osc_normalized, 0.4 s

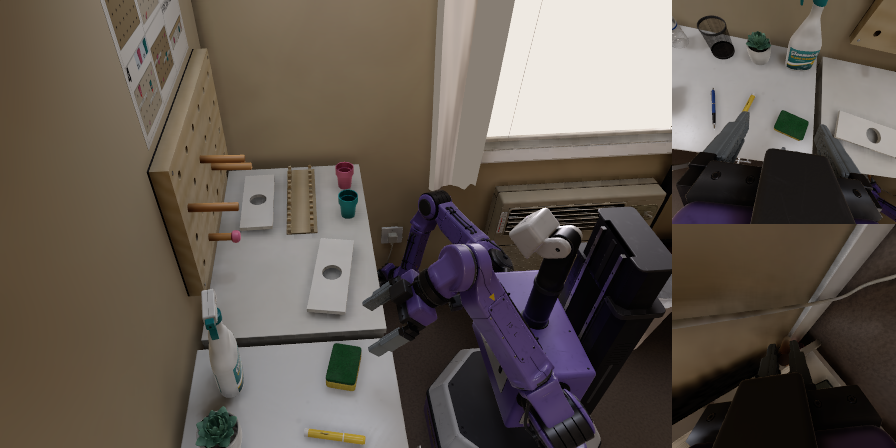R 351 -621 187, 42 -62 -66, -48 46 -74, 18. L 491 185 953, 71 0 -71, 0 -100 0, 94. Base. Camera 586 750 1723, -4 -74 -67, -100 6 -2

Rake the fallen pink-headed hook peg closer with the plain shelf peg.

[-0.003, 0.003, 0.015, -0.130, 0.136, -0.219, 1.00, 0.000, 0.000, 0.000, 0.000, 0.000, 0.000, -1.00, 0.000, 0.000, 0.000]
